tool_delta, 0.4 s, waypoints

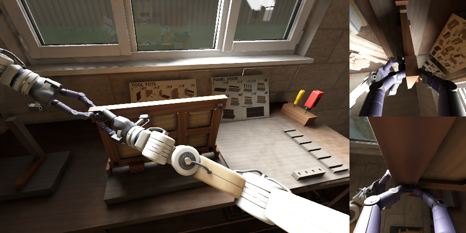R -240 280 387, -85 1 52, 3 100 3, 11, tips 0 -13 144, 0 14 145. L -270 257 398, 68 70 21, -21 -8 97, 19, tips 0 27 146, 0 -9 144. Base. Head -12 34. Camera 607, 0 57 82, 100 0 0

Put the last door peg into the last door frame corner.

R491500493503503501507t500496500i500502500 L501498501502500500485t500465486i500530479 B500500500
